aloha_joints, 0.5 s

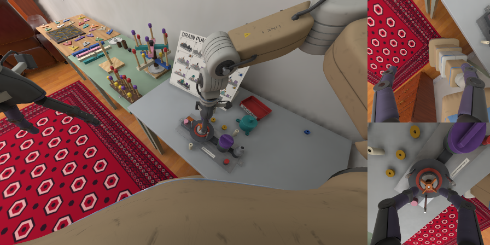R joints 105 12 -114 105 -68 8 14, 341 -157 105, 1 0 -100, -98 22 -1, 40, tips 0 -28 146, 0 28 146. L joints 151 39 -122 130 -67 41 -94, 269 239 310, 0 0 -100, 0 -100 0, 126, tips 0 75 146, 0 -74 147. Torso joints 568. Base. Camera 68 -40 566, 53 -6 -84, -15 -99 -2
[2.637, 0.680, -2.124, 2.270, -1.174, 0.721, -1.633, 1.00, 0.000, 0.075, 0.146, 0.000, -0.074, 0.147, 1.824, 0.206, -1.982, 1.828, -1.185, 0.146, 0.251, 0.32, 0.000, -0.028, 0.146, 0.000, 0.028, 0.146, 0.568, 0.000, 0.000, 0.000]

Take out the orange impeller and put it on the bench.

[2.638, 0.681, -2.125, 2.270, -1.175, 0.721, -1.634, 1.00, 0.000, 0.075, 0.146, 0.000, -0.074, 0.147, 1.816, 0.206, -1.987, 1.824, -1.181, 0.138, 0.247, 0.30, 0.000, -0.026, 0.146, 0.000, 0.026, 0.146, 0.568, 0.000, 0.000, 0.000]
